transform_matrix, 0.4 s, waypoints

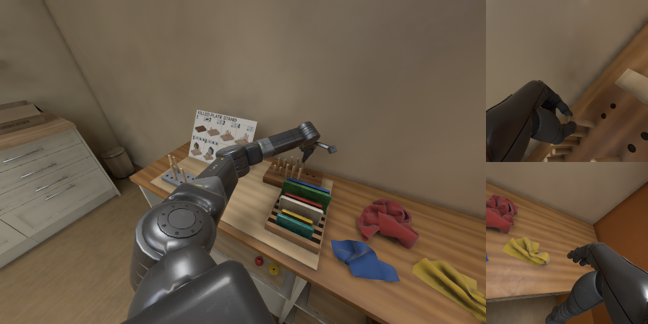R 503 -190 312, 0 0 -100, 100 0 0, 96, tips 15 -12 123, 21 106 124, 4 106 125, -13 107 122, -28 104 102. L 632 488 143, 0 18 -98, -94 -33 -6, 0, tips 15 -36 124, 16 -57 126, 6 -45 62, -10 -43 56, -22 -42 51. Base. Head 60 36. Camera 47 76 612, 40 70 -59, 86 -51 -2
right matrix: 0.000 1.000 -0.003 0.503 1.000 0.000 0.000 -0.190 0.000 -0.003 -1.000 0.312; gripper: 0.096; thumb: 0.015 -0.012 0.123; index: 0.021 0.106 0.124; middle: 0.004 0.106 0.125; ring: -0.013 0.107 0.122; little: -0.028 0.104 0.102
left matrix: 0.332 -0.943 -0.001 0.632 -0.927 -0.327 0.185 0.488 -0.174 -0.061 -0.983 0.143; gripper: 0.000; thumb: 0.015 -0.036 0.124; index: 0.016 -0.057 0.126; middle: 0.006 -0.045 0.062; ring: -0.010 -0.043 0.056; little: -0.022 -0.042 0.051
base: 0.000 0.000 0.000
head: 1.041 0.625

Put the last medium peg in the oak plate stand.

right matrix: 0.000 1.000 -0.002 0.503 1.000 0.000 -0.001 -0.190 -0.001 -0.002 -1.000 0.312
left matrix: 0.332 -0.943 -0.003 0.631 -0.927 -0.327 0.184 0.488 -0.175 -0.058 -0.983 0.142; gripper: 0.004; thumb: 0.015 -0.033 0.124; index: 0.015 -0.060 0.126; little: -0.021 -0.042 0.051
